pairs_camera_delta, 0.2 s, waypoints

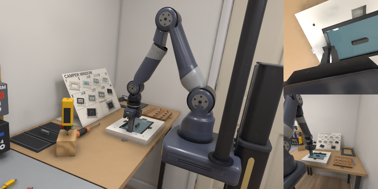R -57 178 1059, -13 96 26, 39 -19 90, 8. Base. Camera 481, 11 -96 -25

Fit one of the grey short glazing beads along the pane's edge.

position x=-1 y=+3 z=+1 rotation rx=-0.1 ry=+0.1 rz=-0.2 grip=-8 | base forward=+0 left=+0 turn_left=+0.1
